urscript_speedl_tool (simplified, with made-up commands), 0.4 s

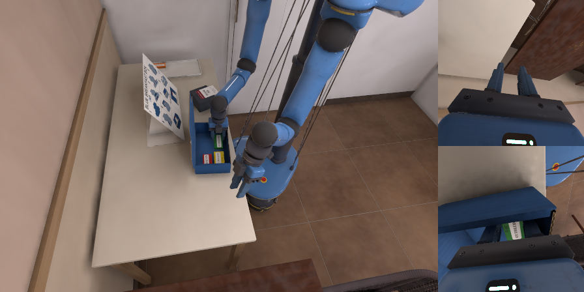R 20 985 784, 1 100 -6, 100 0 6, 44. L 81 729 357, -28 89 -36, 46 -20 -86, 32. Base. Camera 1002, 2 80 59, 100 -3 0

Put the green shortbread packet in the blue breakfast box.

right: speedl(in_tool([0.000, 0.000, 0.000, 0.00, 0.00, 0.00]), a=5)
right: rq_move(94)
left: speedl(in_tool([0.000, 0.000, 0.000, 0.00, 0.00, 0.00]), a=5)
left: rq_move(168)
set_base([0.000, 0.000, 0.000])
